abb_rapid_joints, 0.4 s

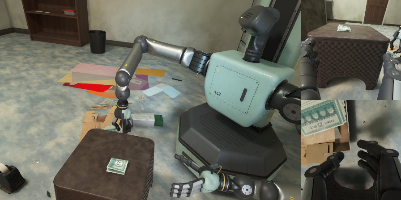R joints 106 63 -126 109 -67 0 -17, 453 -375 134, -1 1 -100, -88 48 1, 26, tips 0 -23 145, 23 21 147, 0 21 147, -23 21 146. L joints -9 54 -31 131 3 0 127, 475 83 268, 69 -72 -1, -72 -69 0, 126, tips 0 76 145, 23 -74 147, 0 -74 147, -23 -74 147. Torso joints 10. Camera 857 370 841, -53 -68 -51, -81 57 8
T_ROB_R: MoveAbsJ [105.9,63.1,-126.1,109.5,-67.0,0.2,-17.2], vmax, fine, tool0;
T_ROB_R: g_MoveTo 26.1;
T_ROB_R: Set_thumb [0.0,-22.6,145.1];
T_ROB_R: Set_index [23.0,21.1,147.0];
T_ROB_R: Set_middle [0.0,21.1,147.0];
T_ROB_R: Set_ring [-23.0,20.8,146.2];
T_ROB_L: MoveAbsJ [-9.2,53.9,-30.9,130.5,3.3,-0.4,127.2], vmax, fine, tool0;
T_ROB_L: g_MoveTo 126.1;
T_ROB_L: Set_thumb [0.0,75.7,144.9];
T_ROB_L: Set_index [23.0,-74.1,146.5];
T_ROB_L: Set_middle [0.0,-74.1,146.5];
T_ROB_L: Set_ring [-23.0,-74.1,146.5];
Set_torso [9.7];

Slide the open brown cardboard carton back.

T_ROB_R: MoveAbsJ [104.9,63.4,-125.7,109.3,-66.9,-0.4,-18.3], vmax, fine, tool0;
T_ROB_R: g_MoveTo 26.3;
T_ROB_R: Set_thumb [0.0,-23.1,144.4];
T_ROB_R: Set_index [23.0,21.8,146.4];
T_ROB_R: Set_middle [0.0,21.7,146.4];
T_ROB_R: Set_ring [-23.0,21.2,146.3];
T_ROB_L: MoveAbsJ [-9.2,53.8,-30.9,130.4,3.4,-0.2,127.1], vmax, fine, tool0;
